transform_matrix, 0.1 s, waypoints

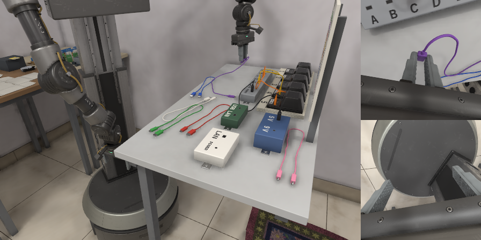R 130 -71 506, -20 6 -98, -76 -64 11, 110. L 210 618 915, 6 6 -100, 6 -100 -6, 15. Base. Camera 1084 -253 1239, -76 43 -48, 51 86 -4
right matrix: 0.619 -0.760 -0.197 0.130 -0.766 -0.640 0.064 -0.071 -0.174 0.111 -0.978 0.506; gripper: 0.110
left matrix: 0.996 0.061 0.059 0.210 0.058 -0.997 0.060 0.618 0.062 -0.057 -0.996 0.915; gripper: 0.015
base: 0.000 0.000 0.000

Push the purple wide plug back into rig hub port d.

right matrix: 0.619 -0.760 -0.197 0.130 -0.766 -0.640 0.064 -0.071 -0.175 0.111 -0.978 0.507
left matrix: 0.903 0.180 0.390 0.257 0.122 -0.978 0.168 0.610 0.412 -0.104 -0.905 0.912; gripper: 0.000
base: 0.000 0.000 0.001
